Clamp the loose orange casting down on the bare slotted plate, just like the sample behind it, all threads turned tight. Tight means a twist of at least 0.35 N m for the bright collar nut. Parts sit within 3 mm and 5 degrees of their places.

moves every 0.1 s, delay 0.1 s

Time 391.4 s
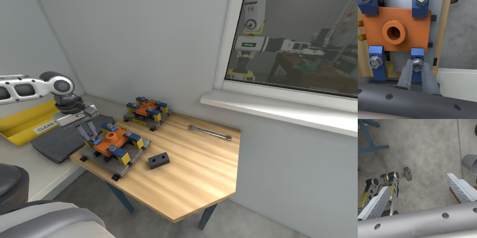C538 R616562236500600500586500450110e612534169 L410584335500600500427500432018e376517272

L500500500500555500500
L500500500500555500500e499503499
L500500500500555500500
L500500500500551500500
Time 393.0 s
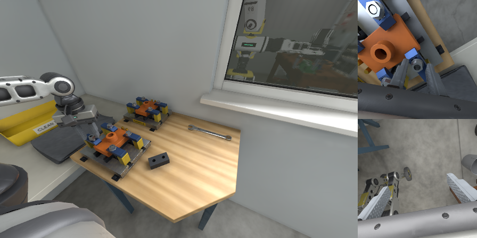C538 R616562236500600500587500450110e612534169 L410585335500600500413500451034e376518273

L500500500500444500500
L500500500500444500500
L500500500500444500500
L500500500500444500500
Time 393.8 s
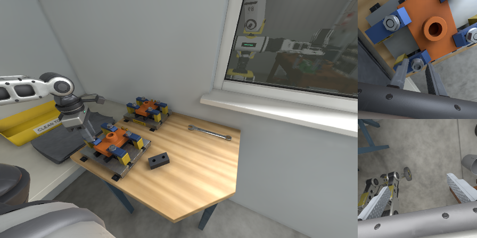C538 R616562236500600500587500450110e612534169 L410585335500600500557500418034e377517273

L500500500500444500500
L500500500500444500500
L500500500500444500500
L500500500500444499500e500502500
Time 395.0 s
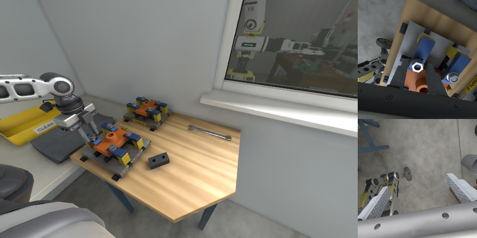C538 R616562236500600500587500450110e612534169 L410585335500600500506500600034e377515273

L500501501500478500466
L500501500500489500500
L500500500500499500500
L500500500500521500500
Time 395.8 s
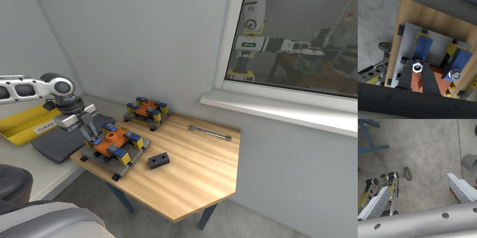C538 R616562236500600500587500450110e612534169 L410585335501600500553499585018e377515273

L500500500500555501500
L500500500500555501500
L500500500500554500500e499505500
L500500500500554500500
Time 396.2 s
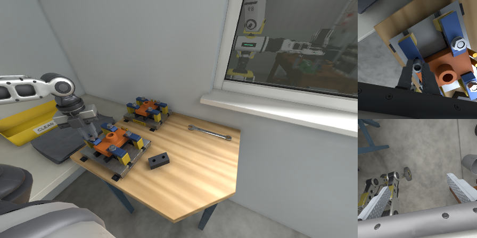C538 R616562236500600500587500450110e612534169 L410585335500600500598499520018e377516273

L500500500500555500500
L500500500500555501500
L500500500501554501500
L500500500501554500500
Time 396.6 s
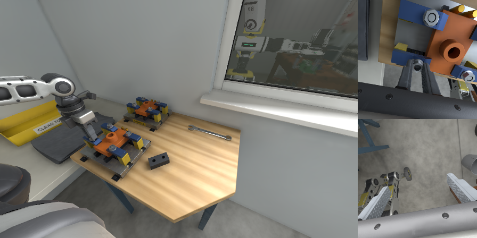C538 R616562236500600500587500450110e612534169 L410585335500600500582500443018e377516273

L500500500500554500500
L500500500500554500500e499504499
L500500500500555500500
L500500500501555500500
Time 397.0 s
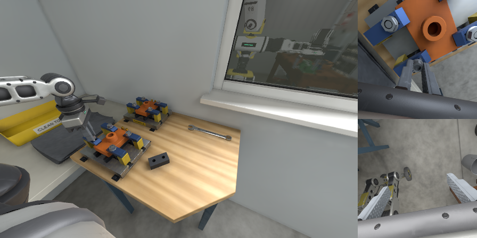C538 R616562236500600500587500450110e612534169 L410585335500600500516500401018e377517273

L500500500501554500500
L500500501500554500500
L500500501500555500500
L500499500501555500500
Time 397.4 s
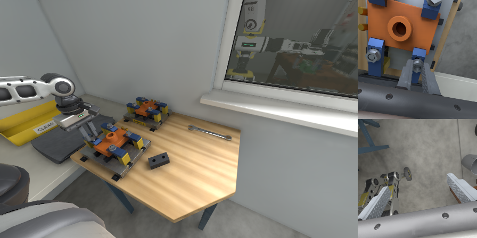C538 R616562236500600500586500450110e612534169 L410585335500600500439500420018e377517273

L500499500501554500500
L500499500501554500500e499503498
L501500501500554500500
L501500501500555500500
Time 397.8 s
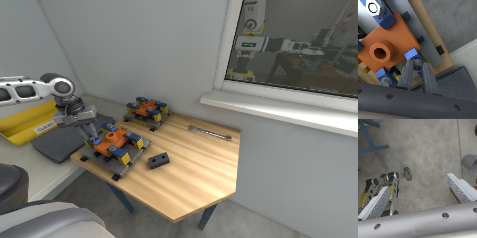C538 R616562236500600500587500450110e612534169 L410585335500600500401500488018e376518273

L500499500500551500500
L500499500501532500500
hold
L500499500500502500500
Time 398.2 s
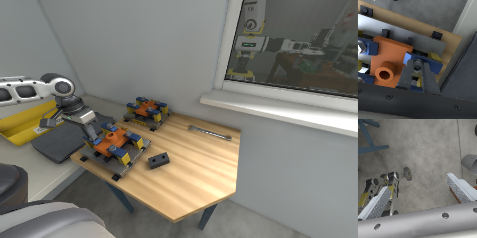C538 R616562236500600500587500450110e612534169 L410585335500600500407500536018e376518273

hold
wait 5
L499499500
hold
hold
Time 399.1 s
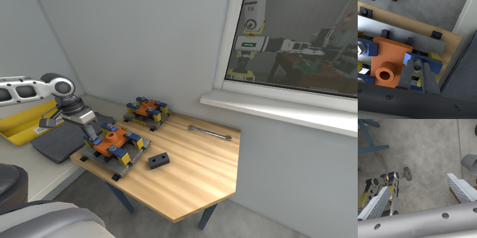C538 R616562236500600500587500450110e612534169 L410585335500600500407500537018e376518272

hold
L500499500500493500516
L500499500500484500500
L500500500500468500500
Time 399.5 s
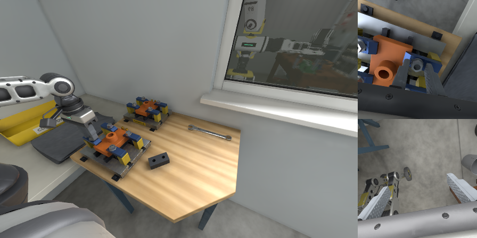C538 R616562236500600500587500450110e612534169 L410585336500600500403500526034e376518273

L500501500500453500500e500502501
L500501500500445500500
L500500500500444500500
L500500499500444500500
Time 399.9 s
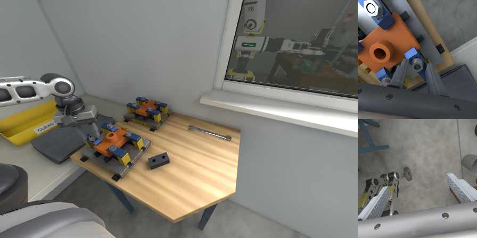C538 R616562236500600500587500450110e612534169 L410586336500600500412500453034e376518273

L500500500500444499500
L500500500500444499500
L500500500500444500500e500500500
L500500500500444500500
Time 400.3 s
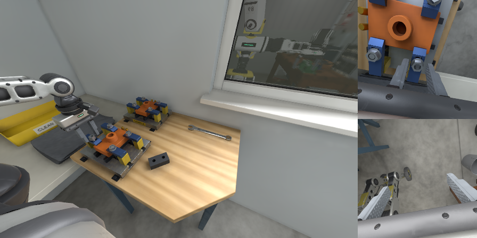C538 R616562236500600500586500450110e612534169 L410585336500600501476501403034e376517272

L500500500500444500500
L500500500500444500500
L500500500500444499500e500501500
L500500500500444499500
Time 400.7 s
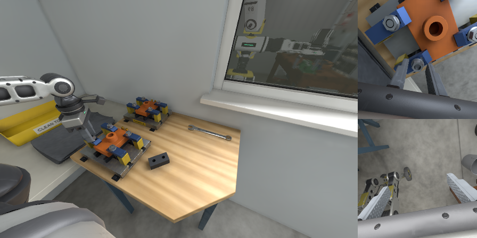C538 R616562236500600500586500450110e612534169 L410585335500600501556501417034e376517272

L500500500499444500500
L500500500499444500500
L500500500500444500500
L500500500500444500500
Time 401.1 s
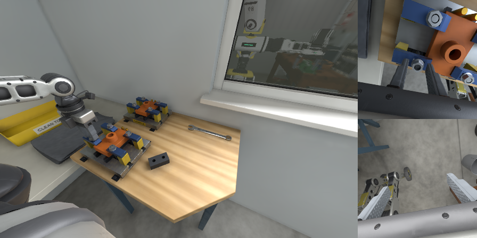C538 R616562236500600500587500450110e612534169 L409585336500600500599500485034e377516273

L501500500500444499500e500501500
L501500500500444499500
L500500500500444500500
L500500500500444500500
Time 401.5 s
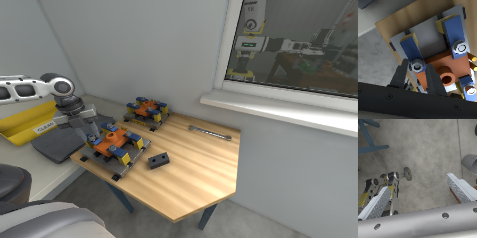C538 R616562236500600500587500450110e612534169 L410585335500600500578500563034e377515273

L500500500500444500500
L500500499500444500500
L499500500500447500500e500501500
L499500500500462500500
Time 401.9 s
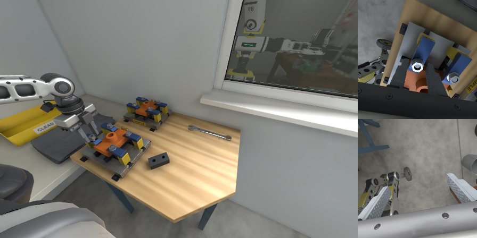C538 R616562236500600500587500450110e612534169 L410585335500600500507500600034e377515273

L500500500500479500466
L500500500500490500500
hold
L500500500500506500500
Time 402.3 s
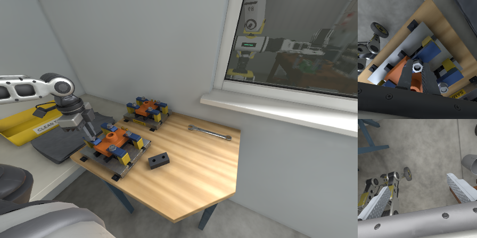C538 R616562236500600500587500450110e612534169 L410585335500600500486500599018e377515273

L501501500500518500500
L501501500500534500500
L500501500500548500500
L500501500500555500500
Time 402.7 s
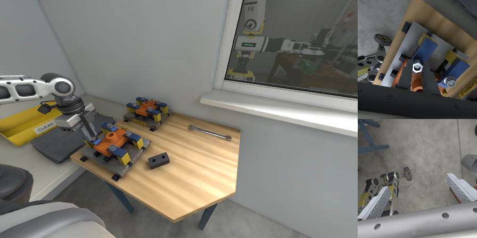C538 R616562236500600500587500450110e612534169 L410585336500600500532500595018e377515273

L500501500500556500500
L500501500500557500500
L500500499500557500500e499504499
L500500499500556500500
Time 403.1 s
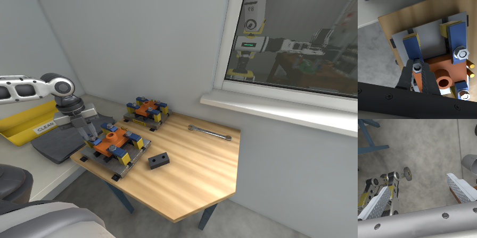C538 R616562236500600500587500450110e612534169 L410585336500600500592500539018e377516273

L500500500500556500500
L500500500500556501500
L500500500500556501500
L500500500500557500500
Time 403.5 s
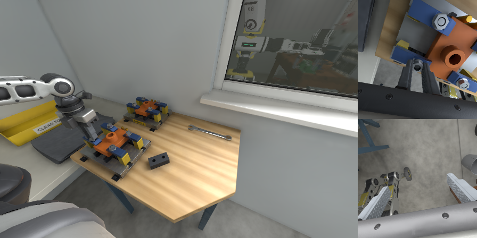C538 R616562236500600500587500450110e612534169 L410586335500600501591500458018e377516273

L499500500500557500500
L499500500500556501500e499505500
L500500500500556501500
L500500500500557500500
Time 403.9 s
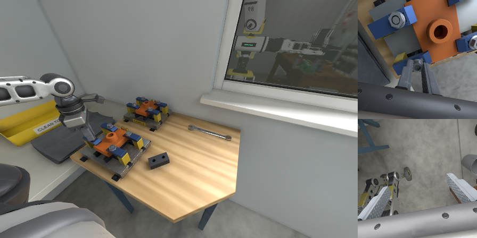C538 R616562236500600500587500450110e612534169 L410586336500600500530500405018e377517273

L500500500500557500500
L500500500500556500500
L500500500501556500500
L500500500501556500500
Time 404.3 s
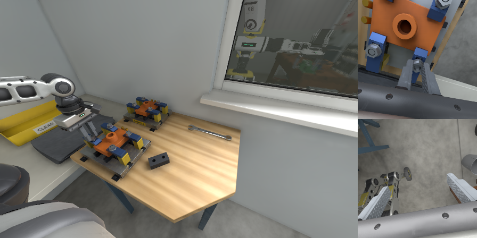C538 R616562236500600500586500450110e612534169 L410586335500600500449500414018e376517273

L500500500500556500500
L500500500500557500500e499503499
L500500500500557500500
L500500500501556500500
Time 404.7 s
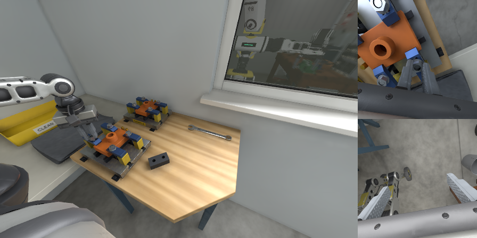C538 R616562236500600500587500450110e612534169 L410586335500600500402500481018e376518273

L500499500500552500500
L500499500500533500500
L500500500500513500500
hold
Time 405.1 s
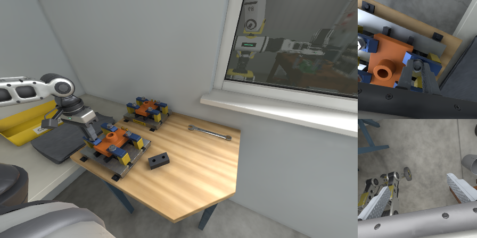C538 R616562236500600500587500450110e612534169 L410586335500600500405500531018e376518272

hold
L500500500500493500516
L500500500500483500500
L500500500500467500500
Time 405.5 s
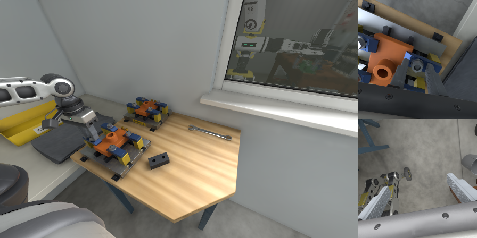C538 R616562236500600500587500450110e612534169 L410586335500600500402500520034e376518273

L500500500500453500500e500503501
L500500500500446500500
L500500500500444500500
L500500500500444500500
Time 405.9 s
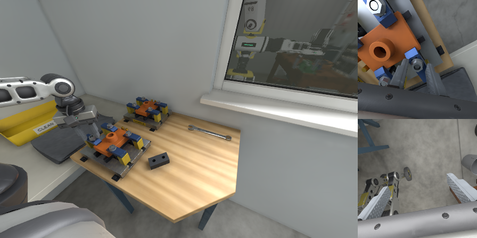C538 R616562236500600500587500450110e612534169 L410586335500600500415500447034e376518273

L500500500500444500500
L500500500500444500500
L500500500500444499500
L500500500500444499500e500502500
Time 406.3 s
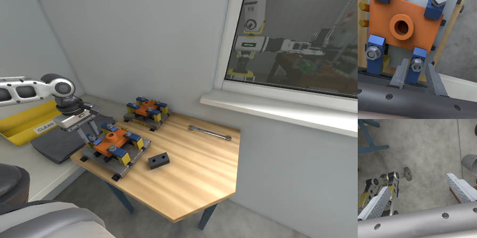C538 R616562236500600500587500450110e612534169 L410586335500600500482500402034e377517273

L500500500500444500500
L500500500500444500500
L500500500500444500500
L500500500500444500500
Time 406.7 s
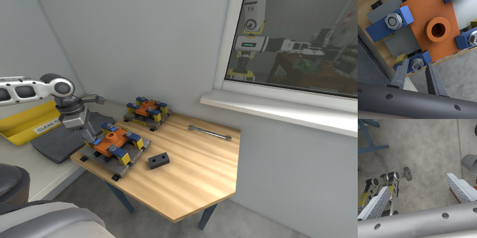C538 R616562236500600500586500450110e612534169 L410586335500600501561500421034e377516272

L500500500500444500500
L500500500500444499500
L500500500500444499500e500501500
L500500500500444500500
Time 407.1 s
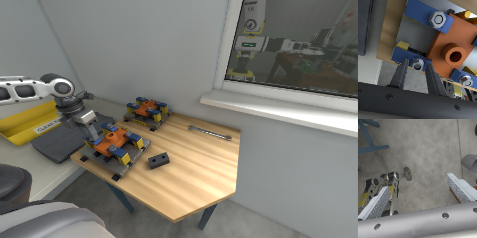C538 R616562236500600500586500450110e612534169 L410586335500600501600500491034e377516273

L500500500500444500500
L500500500500444499500
L500500500500444499500
L500500500500444500500
